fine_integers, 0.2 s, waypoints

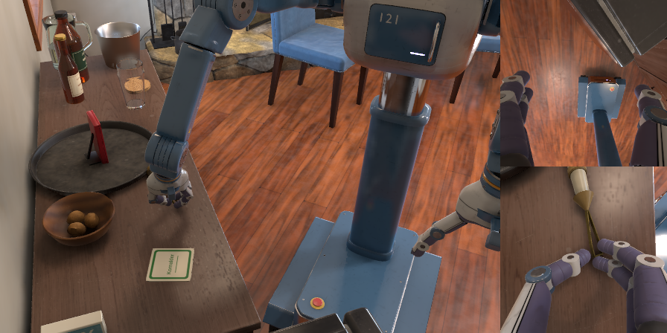R 526 -421 26, -30 -29 -91, -71 71 0, 5, tips 0 0 142, 12 25 147, -12 19 144. L 659 225 256, 0 0 -100, 0 -100 0, 126, tips 0 75 145, 12 -74 147, -12 -74 147. Camera 1222 137 781, -72 -35 -60, -44 90 0
52599,-42150,2583,10441,-25274,2267,507,0,-27,14214,1152,2516,14672,-1152,1865,14449,65902,22502,25561,31414,-8,-54,12610,0,7515,14544,1151,-7408,14653,-1151,-7408,14653

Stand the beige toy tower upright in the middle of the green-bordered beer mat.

52724,-42159,3985,10533,-25234,2377,5134,0,-3027,14514,1151,4516,14672,-1151,4265,14649,65918,22522,25537,31413,-8,-21,12610,0,7515,14544,1152,-7408,14653,-1152,-7408,14653
